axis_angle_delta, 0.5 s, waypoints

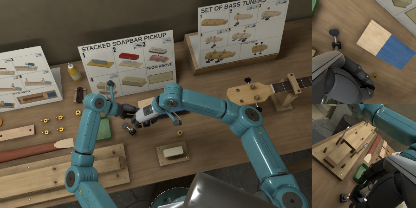R 456 113 202, -1 1 -100, 0 100 1, 39, tips 15 20 124, 24 73 125, 6 73 125. L 503 112 193, -24 -96 -15, -1 -15 99, 0, tips 15 -39 124, 23 -54 125, 7 -54 126. Base. Camera 119 138 1273, 36 -7 -93, -20 -98 0

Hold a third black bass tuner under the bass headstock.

right position: -0.1 0.0 3.1; gripper: 3.9; thumb: 0.0 0.0 0.0; index: 0.0 0.0 0.0; middle: 0.0 0.0 0.0
left position: 0.0 0.0 0.0; thumb: 0.2 -1.4 -0.6; index: -0.1 0.7 -0.3; middle: -0.1 0.8 -0.4
